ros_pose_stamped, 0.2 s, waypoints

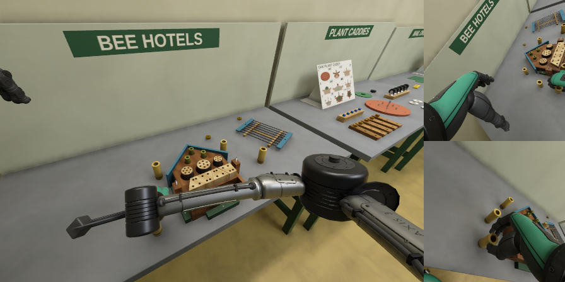R 393 128 76, 0 1 -100, 97 24 0, 23, tips 15 28 124, 24 66 125, 6 67 125, -10 41 57, -21 40 52. L 410 331 396, 0 0 -100, -99 16 0, 96, tips 15 12 123, 21 -106 124, 4 -106 125, -13 -107 122, -28 -104 102. Base. Head -5 31. Camera 133 -8 521, 80 -8 -59, -9 -100 1
right_pose: {position: {x: 0.3926, y: 0.1282, z: 0.0765}, orientation: {x: -0.616, y: -0.788, z: -0.003, w: 0.003}}
right_gripper: {position: 0.0233}
right_thumb: {thumb_x: 0.0152, thumb_y: 0.0284, thumb_z: 0.1241}
right_index: {index_x: 0.0235, index_y: 0.0663, index_z: 0.1254}
right_middle: {middle_x: 0.0064, middle_y: 0.0671, middle_z: 0.1250}
right_ring: {ring_x: -0.0097, ring_y: 0.0407, ring_z: 0.0570}
right_little: {little_x: -0.0215, little_y: 0.0403, little_z: 0.0520}
left_pose: {position: {x: 0.4096, y: 0.3308, z: 0.3964}, orientation: {x: -0.647, y: 0.762, z: -0.001, w: 0.001}}
left_gripper: {position: 0.0960}
left_thumb: {thumb_x: 0.0151, thumb_y: 0.0120, thumb_z: 0.1231}
left_index: {index_x: 0.0211, index_y: -0.1057, index_z: 0.1242}
left_middle: {middle_x: 0.0040, middle_y: -0.1062, middle_z: 0.1253}
left_ring: {ring_x: -0.0125, ring_y: -0.1069, ring_z: 0.1215}
left_little: {little_x: -0.0281, little_y: -0.1044, little_z: 0.1022}
base: {forward: 0.0000, left: 0.0000, turn_left: 0.000}
head: {pan: -0.089, tilt: 0.535}

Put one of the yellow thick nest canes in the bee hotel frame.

right_pose: {position: {x: 0.3928, y: 0.1282, z: 0.0962}, orientation: {x: -0.619, y: -0.785, z: 0.001, w: 0.001}}
right_gripper: {position: 0.0077}
right_thumb: {thumb_x: 0.0161, thumb_y: 0.0369, thumb_z: 0.1221}
right_index: {index_x: 0.0234, index_y: 0.0624, index_z: 0.1244}
right_middle: {middle_x: 0.0064, middle_y: 0.0632, middle_z: 0.1241}
right_ring: {ring_x: -0.0106, ring_y: 0.0419, ring_z: 0.0559}
right_little: {little_x: -0.0215, little_y: 0.0416, little_z: 0.0508}
left_pose: {position: {x: 0.4095, y: 0.3305, z: 0.3962}, orientation: {x: -0.649, y: 0.761, z: -0.002, w: 0.002}}
base: {forward: 0.0000, left: 0.0003, turn_left: -0.001}
